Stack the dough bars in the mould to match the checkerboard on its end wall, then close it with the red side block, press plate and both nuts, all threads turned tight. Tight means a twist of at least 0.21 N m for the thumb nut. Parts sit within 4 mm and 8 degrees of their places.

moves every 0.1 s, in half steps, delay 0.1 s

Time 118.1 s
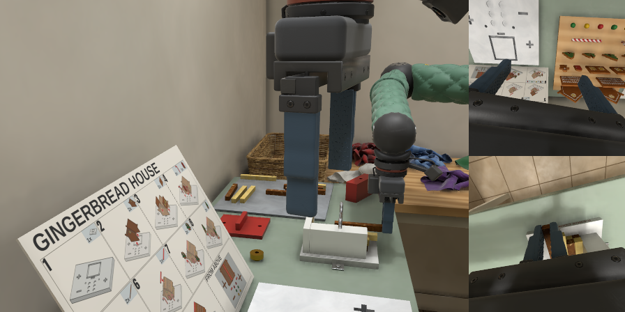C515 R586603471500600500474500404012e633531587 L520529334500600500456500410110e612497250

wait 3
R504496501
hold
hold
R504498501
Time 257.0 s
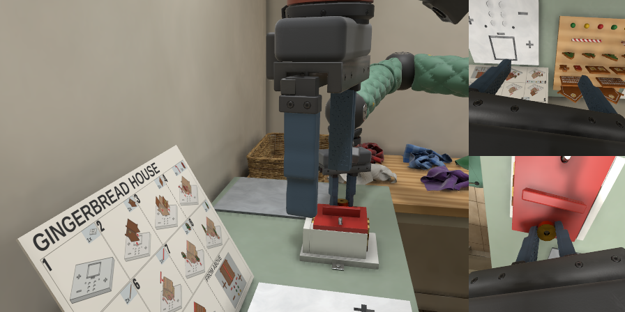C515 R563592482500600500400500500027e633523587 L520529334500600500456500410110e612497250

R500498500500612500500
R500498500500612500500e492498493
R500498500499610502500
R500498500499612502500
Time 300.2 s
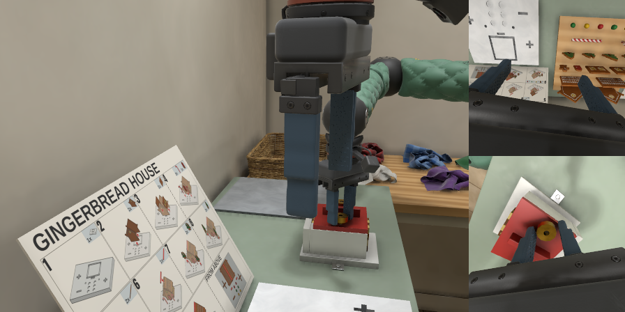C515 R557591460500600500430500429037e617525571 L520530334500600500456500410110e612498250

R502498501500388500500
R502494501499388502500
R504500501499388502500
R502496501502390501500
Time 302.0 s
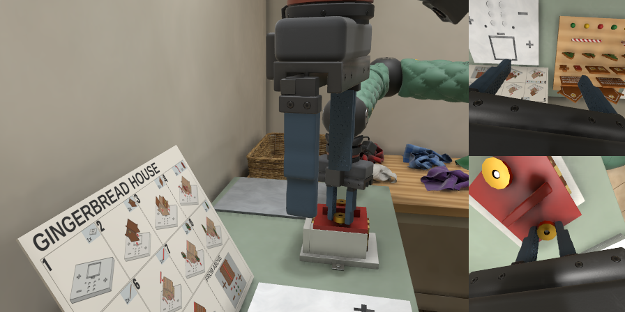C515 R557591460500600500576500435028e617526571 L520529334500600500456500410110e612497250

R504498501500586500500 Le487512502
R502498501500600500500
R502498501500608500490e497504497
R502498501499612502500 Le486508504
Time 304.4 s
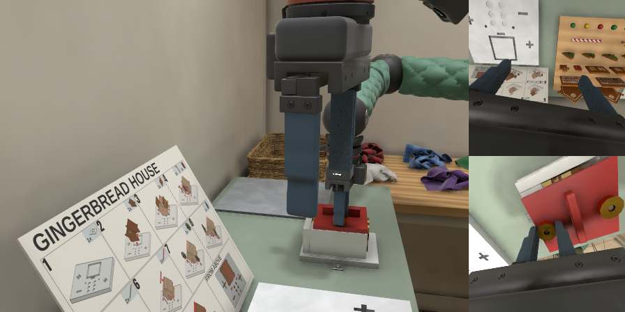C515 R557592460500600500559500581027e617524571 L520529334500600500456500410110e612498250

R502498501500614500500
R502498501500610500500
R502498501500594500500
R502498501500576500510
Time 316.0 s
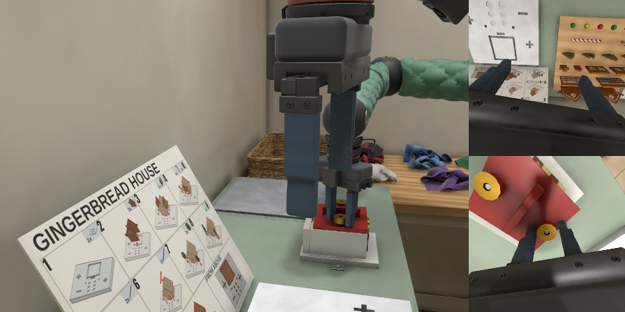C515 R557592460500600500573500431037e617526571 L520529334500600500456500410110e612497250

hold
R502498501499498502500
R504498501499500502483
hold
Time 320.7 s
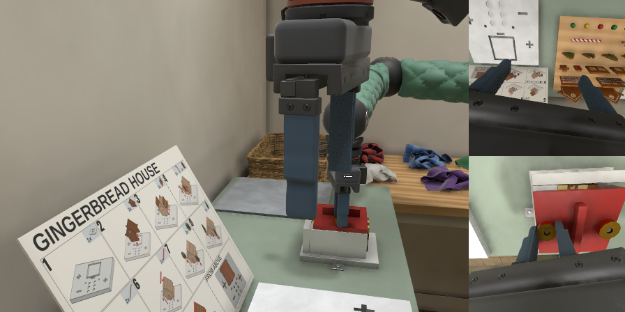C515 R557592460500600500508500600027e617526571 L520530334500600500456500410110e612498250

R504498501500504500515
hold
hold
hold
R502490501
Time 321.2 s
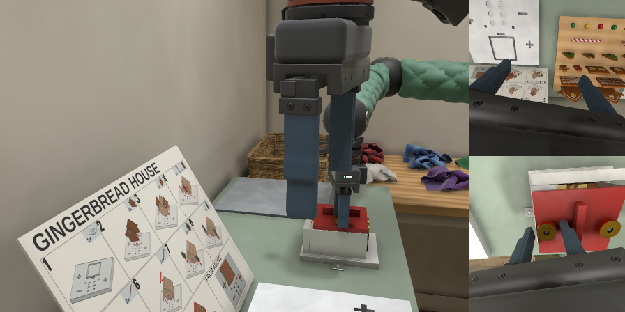C515 R557592460500600500509500600042e617526571 L520530334500600500456500410110e612498250

R502472501
R507452504500500500518e502474501
R525434521
R546426540
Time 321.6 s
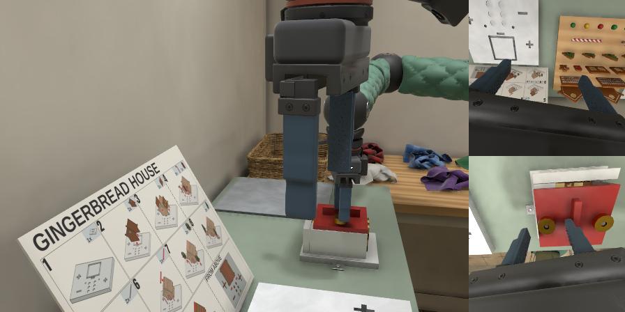C515 R559584461500600500509500600060e619521573 L519530334501600500456501410110e612499250

R564432556
R573442566
R578450570
R578452570e576480558
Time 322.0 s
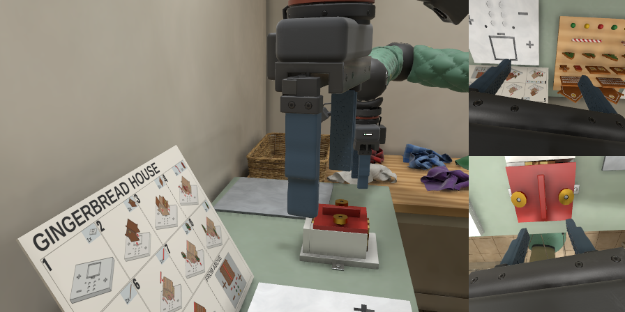C515 R573572474500600500509500600060e633515585 L520529334500600500456500410110e612499250

R578452570e582478558 L503498499
R577452567e583480554
R575456567
R567460560
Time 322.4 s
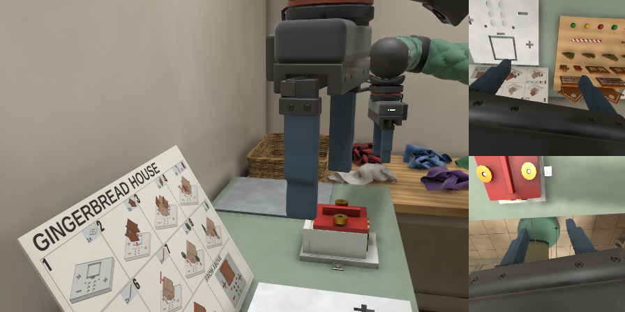C515 R588563488500600500509500600060e652510597 L520530334500600500456501410110e612498250

R552468546
R534478530
R517488514
hold
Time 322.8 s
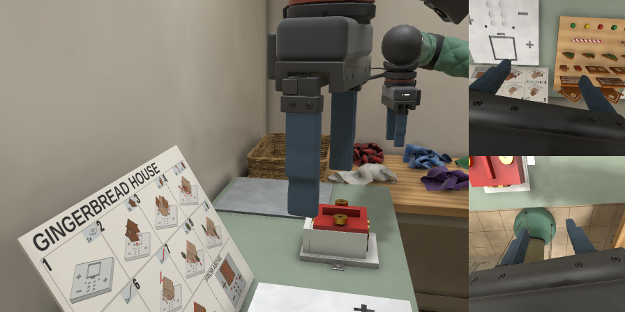C515 R596558495500600500509500600060e662509602 L520530334500600500456500410110e612498250

hold
hold
hold
R504498501
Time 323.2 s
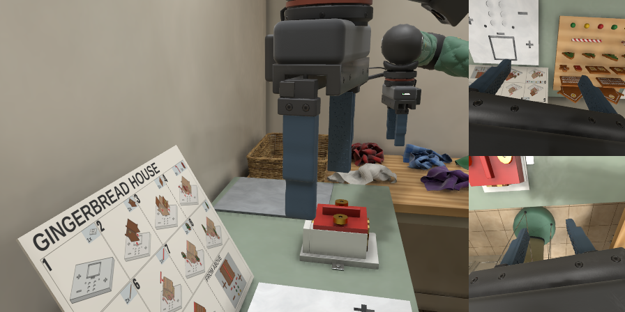C515 R596558495500600500509500600060e662509602 L520530334500600500456500410110e612498250

hold
hold
hold
hold
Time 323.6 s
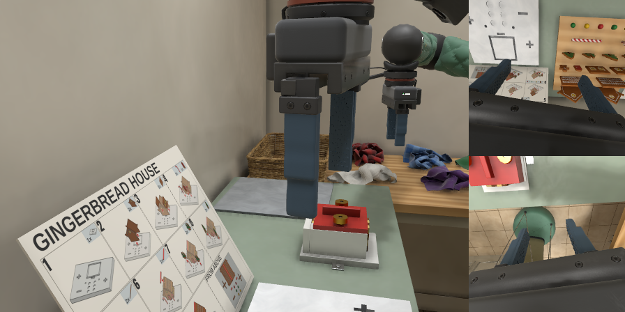C515 R596558495500600500509500600060e662509602 L520530334500600500456500410110e612498250

hold
hold
hold
hold
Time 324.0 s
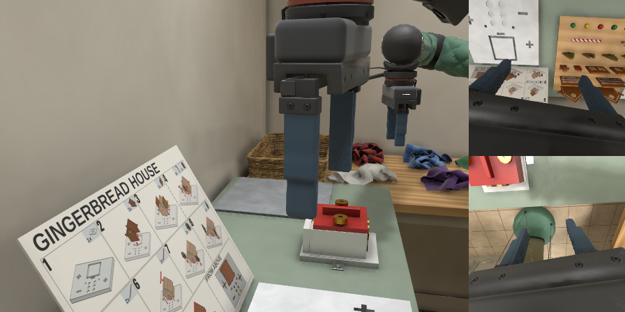C515 R596558495500600500509500600060e662509602 L520530334500600500456500410110e612498250

done
